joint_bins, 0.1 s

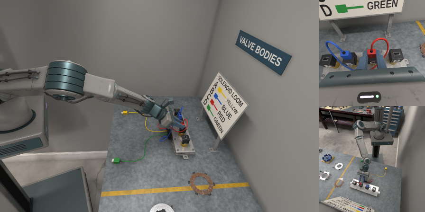R joints 52 68 48 91 33 -34 -70, 755 -262 102, 78 -30 -56, -36 -93 0, 21. Torso joints 579. Base. Camera 315 -763 684, 41 69 -59, 88 -46 8

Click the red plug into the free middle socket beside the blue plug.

128 124 128 130 130 129 128 25 128 128 128 128
